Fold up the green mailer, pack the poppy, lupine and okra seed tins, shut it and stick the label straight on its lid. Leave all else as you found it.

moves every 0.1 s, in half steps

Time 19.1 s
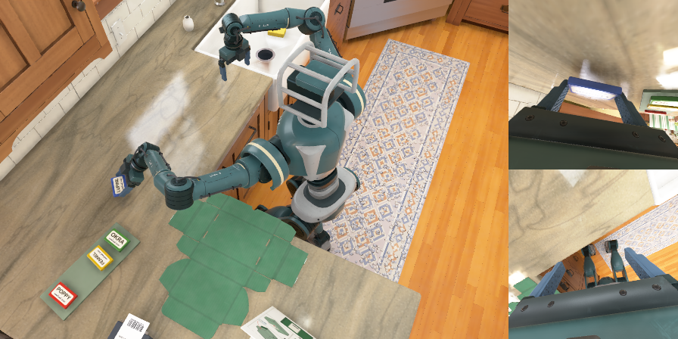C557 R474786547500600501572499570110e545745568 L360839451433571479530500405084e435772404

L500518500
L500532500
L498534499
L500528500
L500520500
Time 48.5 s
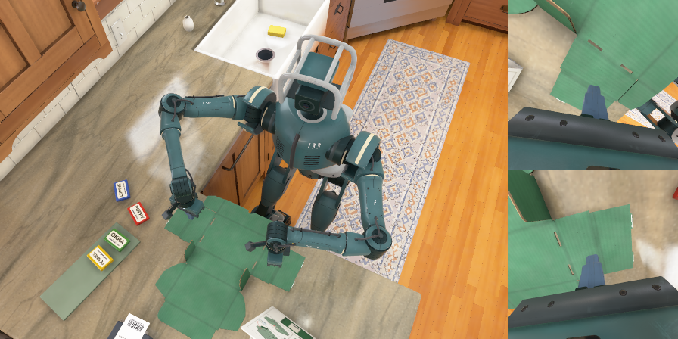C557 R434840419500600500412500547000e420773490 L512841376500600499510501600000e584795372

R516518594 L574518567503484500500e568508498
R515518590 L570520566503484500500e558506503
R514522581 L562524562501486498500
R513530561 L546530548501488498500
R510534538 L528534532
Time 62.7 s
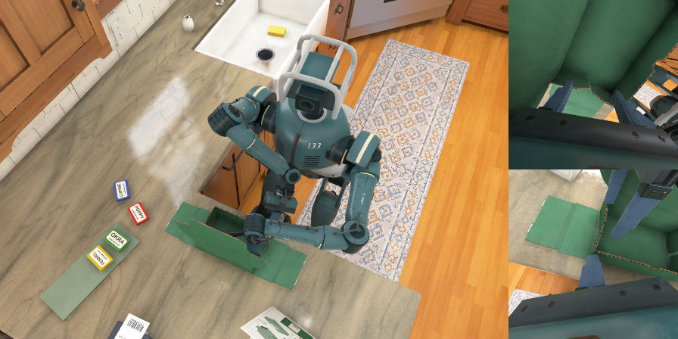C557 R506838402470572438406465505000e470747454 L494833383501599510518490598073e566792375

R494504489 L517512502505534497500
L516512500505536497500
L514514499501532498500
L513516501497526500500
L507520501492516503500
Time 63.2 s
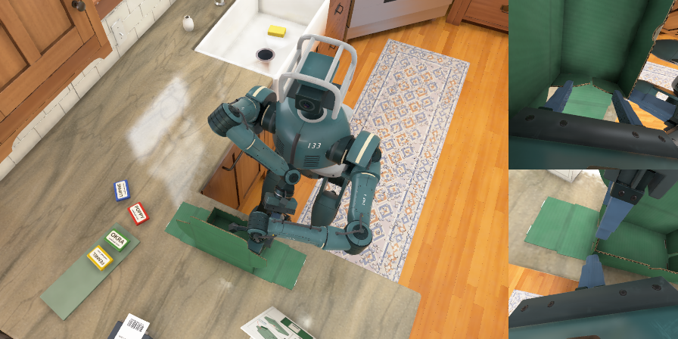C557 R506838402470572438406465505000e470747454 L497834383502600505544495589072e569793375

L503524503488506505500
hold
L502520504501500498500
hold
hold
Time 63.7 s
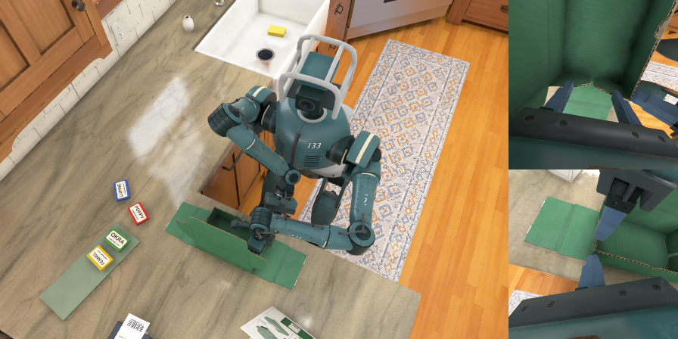C557 R506838402470572438406465505000e470747454 L497834383499600500545501589071e571793374

R483482520504504495500
R466464542508510491500
R450464555512512489500
R434476554516512488500
R418490551516512488500
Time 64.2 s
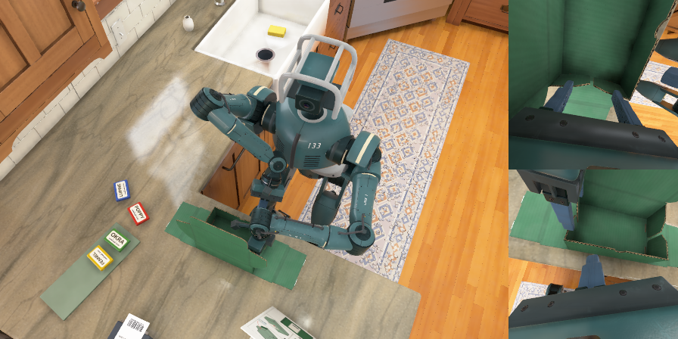C557 R493830414472581448404473511000e456743467 L497834383499600500545500589072e570793374

R405500548516512488500e411510584
R402506545516512488500e415518588
R405506545515514486500e423528592
R405506545515514486500e430534596
R405504542516512488500e430554596
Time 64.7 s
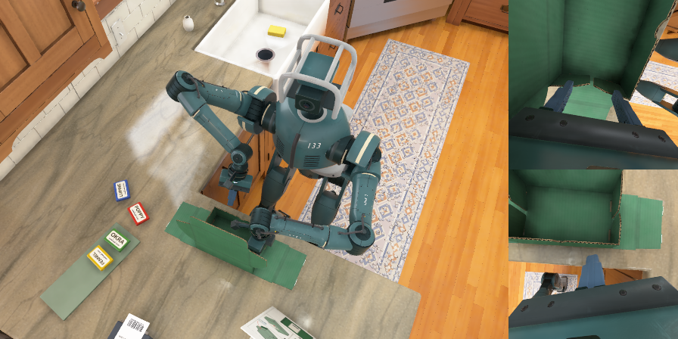C557 R467831426477590463403483519000e433749492 L497834383499600500545500589072e570793374

R405504542515512489500e433572593
R402506542515514489500e442582588
R404508531516514488500e461572569
R405514515518512489500e472562547
R405520497516512490500e483544517
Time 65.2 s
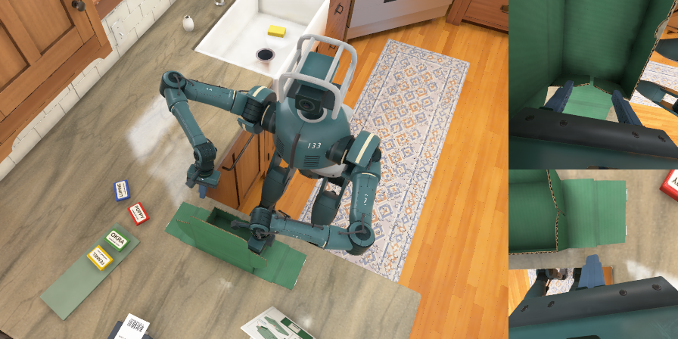C557 R441834434486597479404492528000e419769513 L497834383499600500545500589072e570793374

R405524481515514489500
R407526472515512489500
R407528470515512489500
R413530469515512489500e494524452
R421536471515512489500
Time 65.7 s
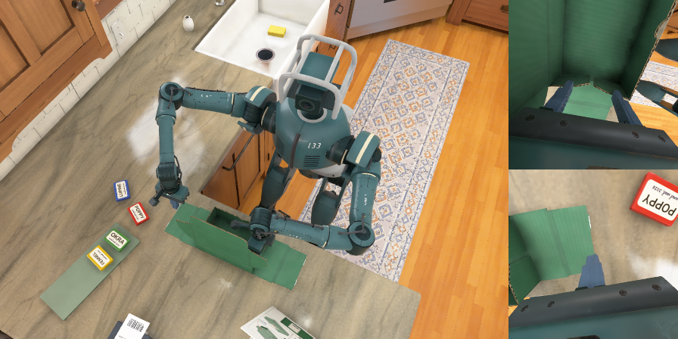C557 R416841427496600495408498538000e417776506 L497834383499600500545500589072e570793374

R445544478512510492500
R468546485507508495500
R485538493504504498500
R497528497
R501514498500500500500
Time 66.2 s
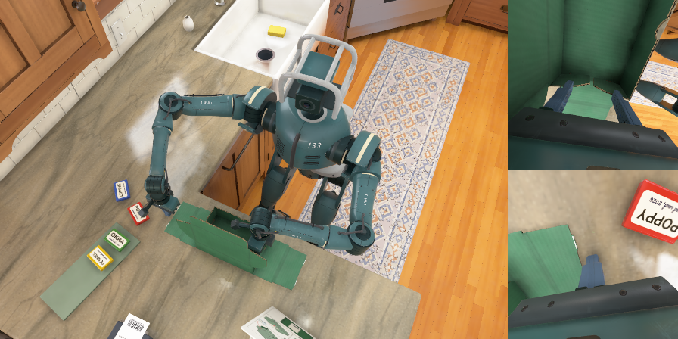C557 R410849424499600500410499543000e416780498 L497834383499600500545500589072e570793374

hold
hold
R515510492
R527506487
R527504487
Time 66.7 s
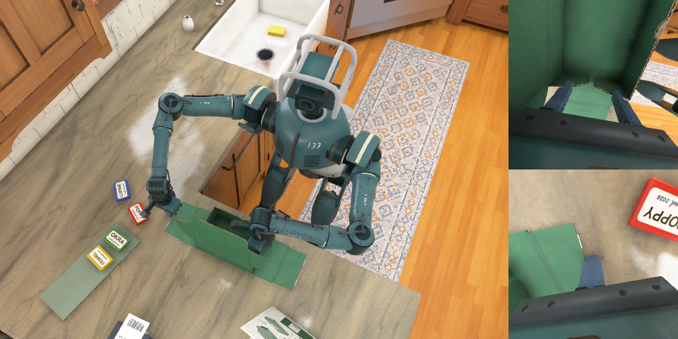C557 R413849423500600500410500543000e416780497 L497834383500600501545500589072e570793374

R515502492
R505496497
R507490495
R510478495498500496500
R511468494495500490500
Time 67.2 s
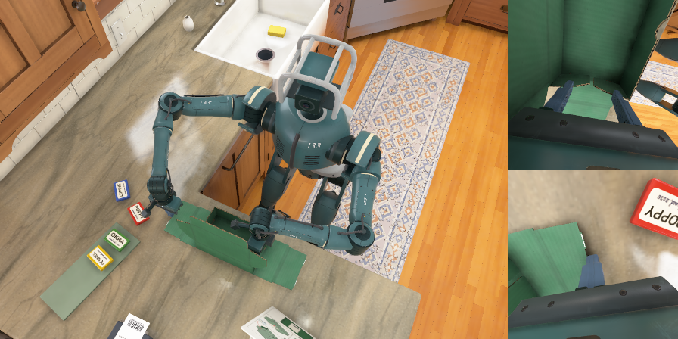C557 R413846423501600500410501543000e417779497 L497834383500600500545500589072e570793374

R512464492489500480500
R512468492484500470514
R519482490485500466500
R530494484484500467526
R537498479478502476500e496510523 L500520500
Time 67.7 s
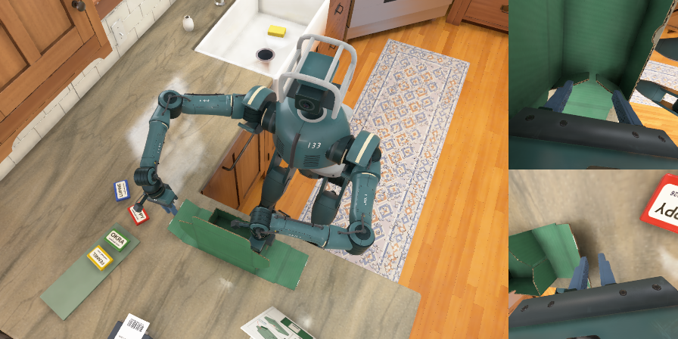C557 R417840421526595486414530541025e415782502 L497834383500600500545500589073e570793374

R539496476473504485524e497506534
R534476476470508495500e497504543
R532458475467512498521e499502547
R544456467467514495500e500504540
R555466461468514491500 Le500498500
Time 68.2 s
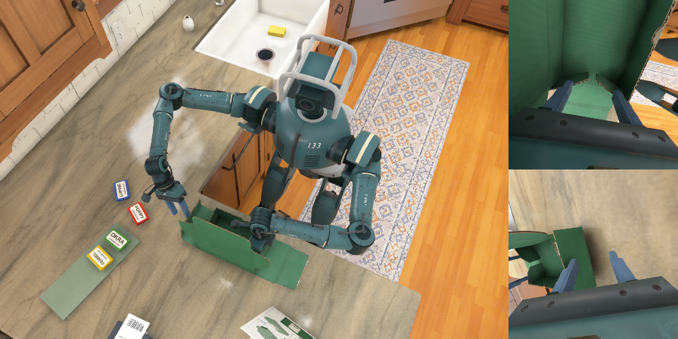C557 R428832414529585456420546538057e415783512 L498834383500600500545500589073e570793374

R565480456468516491500
R568494456470516492500
R565504459472516499500
R558508463477516509493
R549510471490510515500
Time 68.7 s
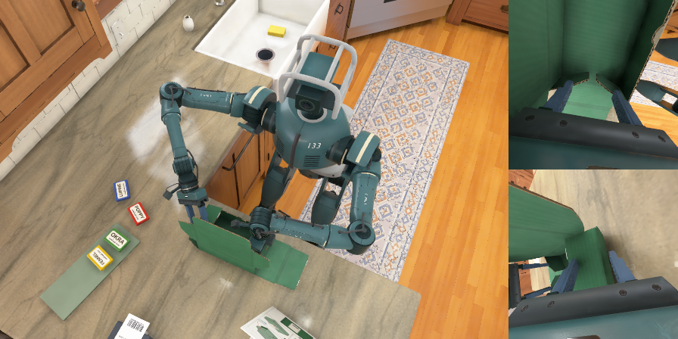C557 R446831404520571432425555536052e415784514 L498834383500600500545500589073e571792374

R540514479503504521486e506466450
R522522487512500529500e508462448
R508530494518498531494e511468448
R500534497518500531500e512474450
R498534499518500531500
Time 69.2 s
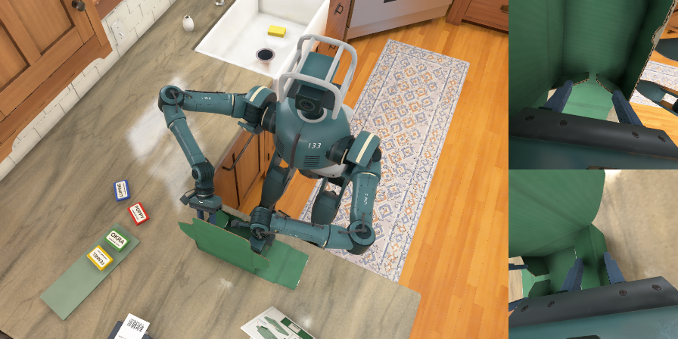C557 R450836401498580440413529541038e417775501 L498834383500600500545500589073e571792374

R493528502518500531500
R486524504516500530490
R482520506515500529500
R481516507513502525487
R483514507511502515500
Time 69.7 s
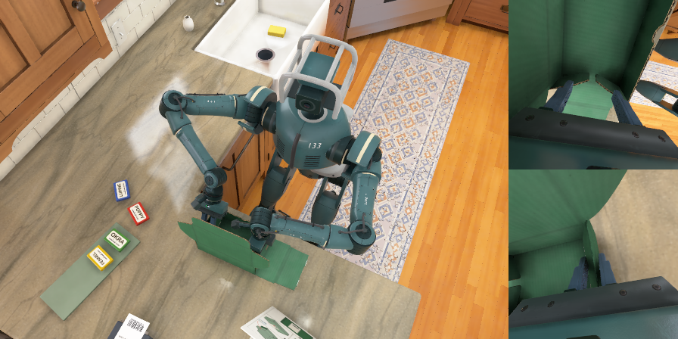C557 R449840402478583449409502542020e421770491 L498834383499600500545500589072e571792374

R479514509508502507480
R481514507
hold
hold
R486512504
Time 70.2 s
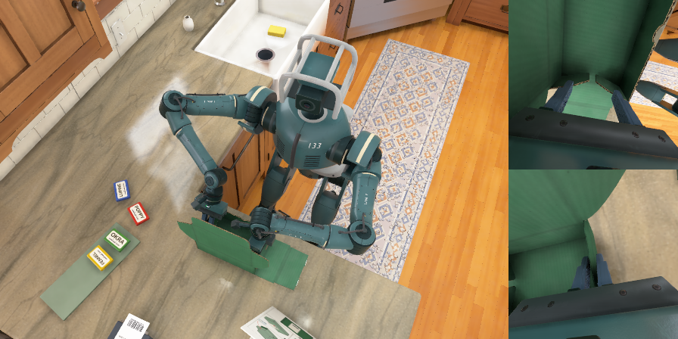C557 R448840403478583449409501542013e421770490 L497834383499600500545500589072e571792374

hold
hold
hold
hold
hold
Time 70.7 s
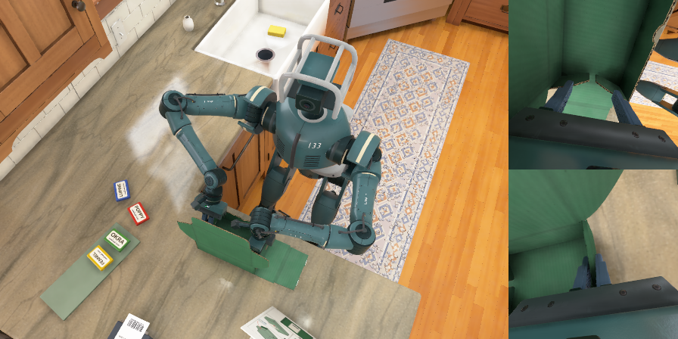C557 R447840403477583449409501542010e421770490 L497834383499600500545500589072e571792374

hold
hold
hold
hold
hold
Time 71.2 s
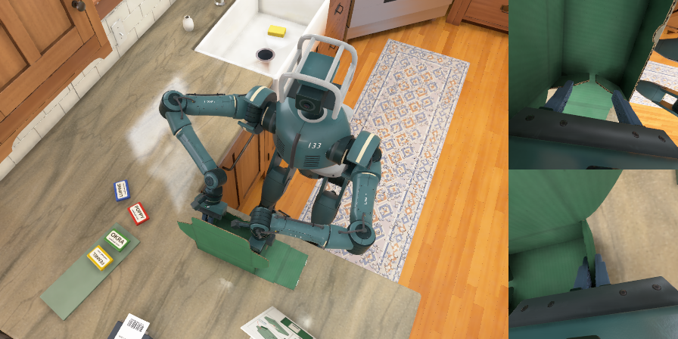C557 R447841403477583450409501542009e421770490 L497834383499600500545500589072e571792374

hold
hold
hold
hold
hold
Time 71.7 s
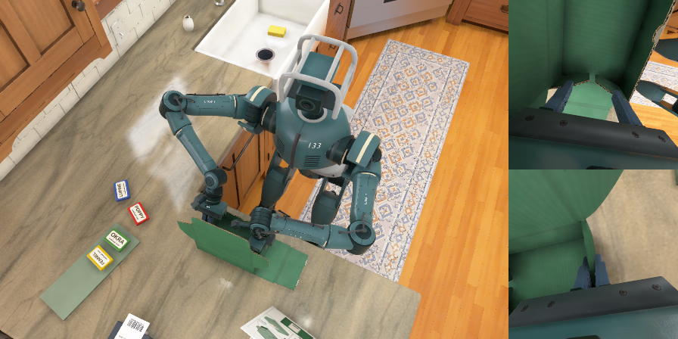C557 R447841403477583450409500542008e421770490 L497834383499600500545500589072e571792374

hold
hold
R490514499499500502508
R491522498495500503500
R490530496490500505500
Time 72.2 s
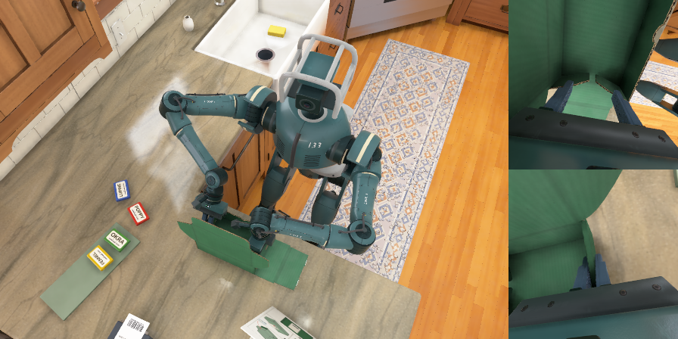C557 R447841403475581446409500542009e421771490 L497834383499600500545500589072e571792374

R490538494492500503500
R490542494495500503500
R490542494496500502500e498516490
R493540496499500502500e497514492
R491540498
